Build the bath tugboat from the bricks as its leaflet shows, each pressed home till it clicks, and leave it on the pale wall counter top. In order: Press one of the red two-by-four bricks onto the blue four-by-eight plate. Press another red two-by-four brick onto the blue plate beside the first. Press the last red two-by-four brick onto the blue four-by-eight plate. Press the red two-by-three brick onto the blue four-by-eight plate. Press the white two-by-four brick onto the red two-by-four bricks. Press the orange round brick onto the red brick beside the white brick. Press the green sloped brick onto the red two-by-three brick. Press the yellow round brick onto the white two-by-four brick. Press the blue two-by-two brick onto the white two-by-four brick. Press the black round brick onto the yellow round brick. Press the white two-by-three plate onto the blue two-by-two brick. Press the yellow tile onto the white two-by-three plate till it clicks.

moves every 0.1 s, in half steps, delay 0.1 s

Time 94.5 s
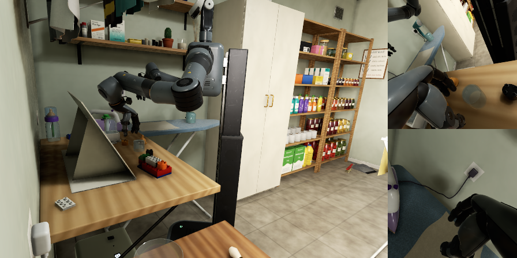C514 R411543637500600500433500574043t517517623i526576625m506576625r487540566e501517669 L427567501501600499471499404049t517486624i526421625m506421625r487460566e491518432

L445534591503472504500
L464538561503482504500
L485534529500492502500
L495522509500496502500
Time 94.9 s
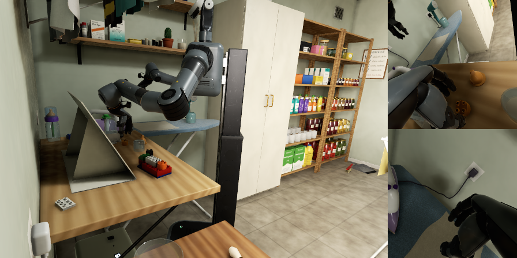C514 R411543638500600499433500574043t517517623i526576625m506576625r487540566e501517669 L419574515501600499484499401049t517486624i526421625m506421625r487460566e483526440

L500508500
hold
hold
L500518498t500497500i500504500m500503500
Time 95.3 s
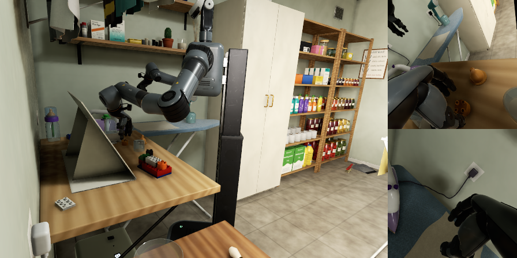C514 R411543637500600500433500574043t517517623i526576625m506576625r487540566e501517669 L419575515500600500485500401049t517486624i526421625m506421625r487460566e483527440

L499534496502502500500t500494500i499506500m500506500
L500532498
L500522500t500495500i499507500m500506500
L500512500t500496500i499507500m500506500
